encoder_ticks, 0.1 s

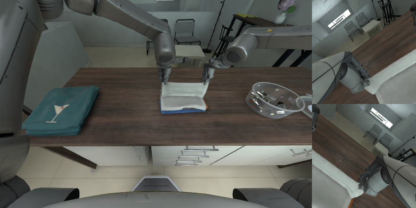R joints 100 78 -101 102 -97 49 -132, 636 -283 1010, -5 3 -100, 100 5 -5, 0, tips 16 36 134, 25 51 135, 5 51 135, -11 51 131. L joints 121 30 -114 87 -89 50 -96, 634 -56 1013, -6 -3 -100, -100 1 6, 0, tips 16 -35 133, 24 -50 134, 5 -51 135, -11 -51 131. Torso joints 684. Base. Head 0 49. Camera 134 -2 1380, 66 0 -75, 0 -100 0
3182,2935,901,3205,946,2601,548,0,16,36,134,25,51,135,5,51,135,-11,51,131,3424,2391,754,3042,1037,2613,956,0,16,-35,133,24,-50,134,5,-51,135,-11,-51,131,684,0,0,2048,2049,2602

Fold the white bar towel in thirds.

3182,2950,901,3239,925,2603,573,0,21,76,114,18,29,123,5,38,128,-11,52,131,3435,2388,748,3078,1012,2610,1004,0,21,-74,114,18,-29,122,5,-39,128,-11,-51,132,684,0,0,2048,2049,2601
